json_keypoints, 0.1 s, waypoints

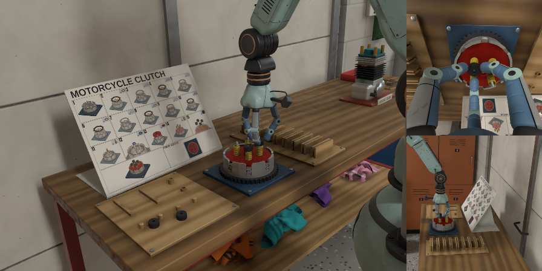R 411 -18 950, 0 0 -100, 50 87 0, 26, tips 0 -21 146, 18 10 147, -18 11 147. Base. Camera -214 694 1334, 72 -59 -37, -65 -75 -6
{"arm": {"points": [410.9, -18.1, 1069.6, 399.3, -37.9, 949.6, 422.2, 2.1, 949.6], "thumb": [0.0, -21.0, 146.2], "index": [18.2, 10.1, 146.7], "middle": [-18.5, 10.8, 146.5]}, "base": [0.0, 0.0, 0.000]}

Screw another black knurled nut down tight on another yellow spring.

{"arm": {"points": [410.8, -17.5, 1070.0, 405.5, -39.8, 950.0, 415.8, 5.1, 950.0], "thumb": [0.0, -20.4, 146.2], "index": [17.3, 9.7, 145.7], "middle": [-17.6, 10.1, 146.6]}, "base": [-0.4, 0.3, 0.000]}
